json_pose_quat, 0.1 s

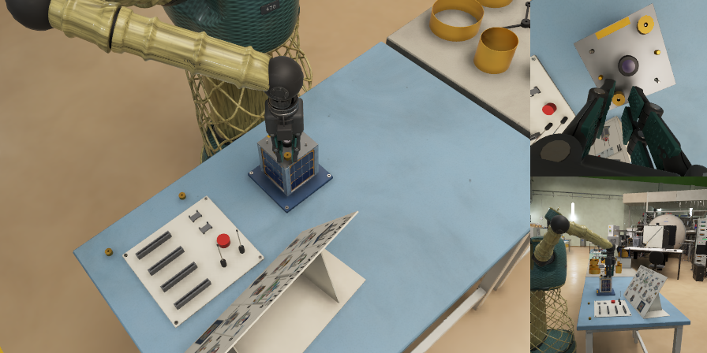R 657 -215 1058, 0 0 -100, 51 86 0, 21. Base. Camera 1339 -561 2056, -53 22 -82, 49 87 -8
{"arm": {"position": [0.657, -0.215, 1.058], "rotation": [0.001, -0.264, -0.964, 0.001], "gripper": 0.021}, "base": [0.000, 0.000, 0.000]}

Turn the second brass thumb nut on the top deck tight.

{"arm": {"position": [0.657, -0.215, 1.057], "rotation": [0.003, -0.058, -0.998, -0.001]}}
